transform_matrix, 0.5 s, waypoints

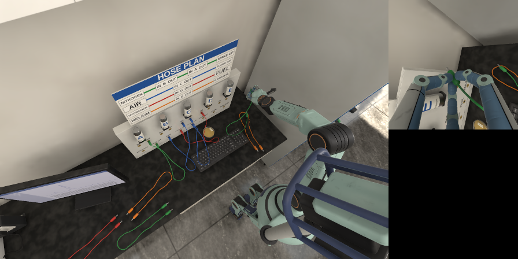R 590 -205 322, 75 -37 -55, -48 27 -83, 8, tips 0 -10 143, 13 5 144, -12 5 144. Base. Camera 164 519 1216, 39 -25 -89, -53 -85 1
matrix: -0.456 -0.485 0.747 0.590 -0.890 0.270 -0.368 -0.205 -0.024 -0.832 -0.554 0.322; gripper: 0.008; thumb: 0.000 -0.010 0.143; index: 0.013 0.005 0.144; middle: -0.012 0.005 0.144
base: 0.000 0.000 0.000

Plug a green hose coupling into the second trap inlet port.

matrix: -0.156 -0.649 0.745 0.567 -0.988 0.115 -0.106 -0.179 -0.017 -0.752 -0.659 0.414; gripper: 0.000; thumb: 0.000 -0.008 0.142; index: -0.002 0.003 0.136; middle: 0.003 0.002 0.137
